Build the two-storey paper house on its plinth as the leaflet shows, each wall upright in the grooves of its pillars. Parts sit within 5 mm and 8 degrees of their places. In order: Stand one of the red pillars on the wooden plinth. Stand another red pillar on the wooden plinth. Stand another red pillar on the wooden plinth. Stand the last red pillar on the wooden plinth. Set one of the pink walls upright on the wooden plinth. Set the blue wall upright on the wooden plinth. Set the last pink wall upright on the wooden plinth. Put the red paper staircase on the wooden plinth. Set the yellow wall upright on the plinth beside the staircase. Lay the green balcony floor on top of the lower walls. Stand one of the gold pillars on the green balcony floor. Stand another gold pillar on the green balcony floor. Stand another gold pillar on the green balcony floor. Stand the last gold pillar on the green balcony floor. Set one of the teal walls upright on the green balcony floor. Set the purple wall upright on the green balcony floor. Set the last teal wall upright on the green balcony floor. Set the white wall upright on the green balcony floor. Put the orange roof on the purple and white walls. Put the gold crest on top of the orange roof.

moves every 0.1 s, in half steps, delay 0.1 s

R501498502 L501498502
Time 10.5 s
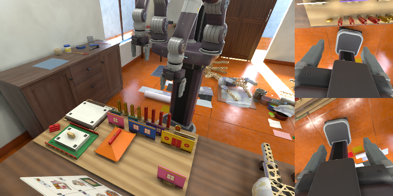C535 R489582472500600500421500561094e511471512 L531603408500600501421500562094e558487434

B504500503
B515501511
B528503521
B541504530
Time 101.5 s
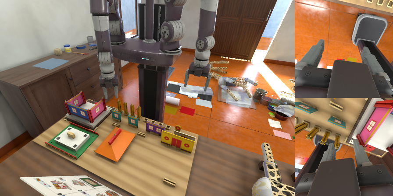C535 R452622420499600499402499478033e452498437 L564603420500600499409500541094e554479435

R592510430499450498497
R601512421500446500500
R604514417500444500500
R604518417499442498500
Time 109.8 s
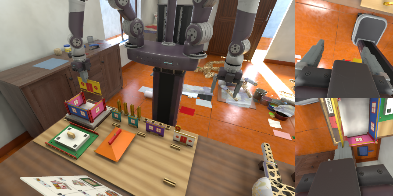C535 R408607440499600500459499409002e433486456 L596603405500600499409500541094e585479420

R501508502
R501508502
R501508502
R501510502
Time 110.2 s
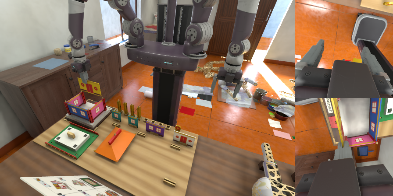C535 R408609440499600499459499409002e432487456 L596603405500600499409500542094e585479420

R501510502
R501508502
R501508502
R501508502
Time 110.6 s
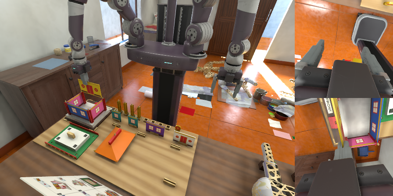C535 R408611440499600500459499409002e431489455 L596603405500600499409500542094e585479420

R500508500
R500508500
hold
hold
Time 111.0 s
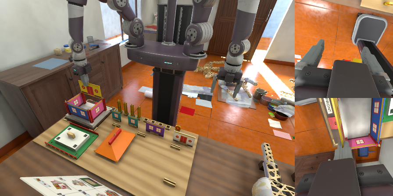C535 R408613440499600500459499409002e430491454 L596603405500600499409500542094e585479420

hold
R501520502
R501544502
R501560502
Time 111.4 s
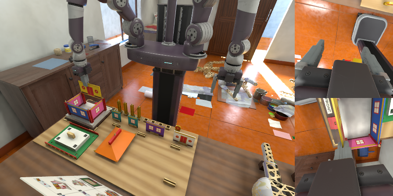C535 R408615440499600500459499409002e429492454 L596603405500600499409500542094e585479420

R500562500
R502562499
R503558501e473550482 Le498500501
R501542502
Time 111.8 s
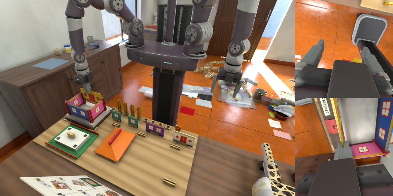C535 R408628440500600500459500409002e423503450 L595603405500600499409500542094e585479420

R501524502
R501510502
R501502502500500500518
hold
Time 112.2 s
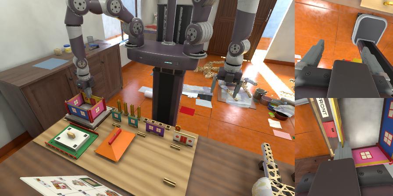C535 R408635440499600500459499409002e420509448 L595603405500600499409500541094e585479421

hold
hold
hold
hold
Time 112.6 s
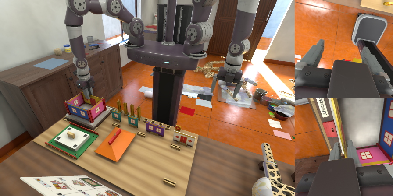C535 R408635440500600500459500409020e420509448 L596603405500600499409500542094e585479421

R501472502
R500446496
R497430463
R494428427498500501505
